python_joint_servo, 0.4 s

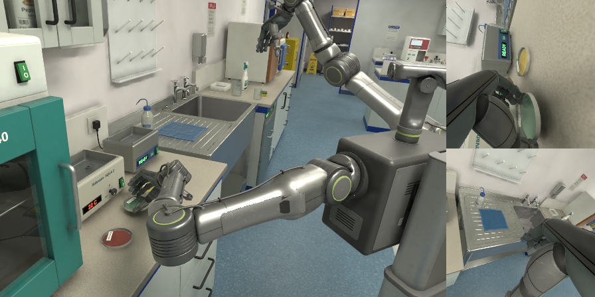R joints 120 4 36 13 -114 29, 709 70 552, 0 0 -100, 100 0 0, 114, tips 18 -13 147, 25 124 148, 5 125 149, -15 125 145, -33 123 122. L joints -8 82 118 30 -56 13, 541 673 40, 22 63 -74, -96 28 -5, 83, tips 18 -6 148, 25 -109 149, 5 -103 149, -15 -102 145, -32 -103 130. Torso joints 665. Camera -488 886 694, 81 -43 -39, -44 -89 7
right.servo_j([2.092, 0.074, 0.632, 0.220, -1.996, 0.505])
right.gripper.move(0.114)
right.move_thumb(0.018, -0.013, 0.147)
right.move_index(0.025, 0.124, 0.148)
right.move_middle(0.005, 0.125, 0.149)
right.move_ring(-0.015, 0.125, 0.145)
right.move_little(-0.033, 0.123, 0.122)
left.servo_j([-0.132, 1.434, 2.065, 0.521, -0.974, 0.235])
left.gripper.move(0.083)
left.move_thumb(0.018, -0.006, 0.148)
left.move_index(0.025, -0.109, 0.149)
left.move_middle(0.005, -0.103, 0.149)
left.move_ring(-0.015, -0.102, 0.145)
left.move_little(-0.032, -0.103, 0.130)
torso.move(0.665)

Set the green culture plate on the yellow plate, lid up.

left.servo_j([-0.134, 1.472, 2.069, 0.542, -0.967, 0.257])
left.gripper.move(0.068)
left.move_thumb(0.018, -0.015, 0.148)
left.move_index(0.025, -0.100, 0.150)
left.move_middle(0.005, -0.103, 0.148)
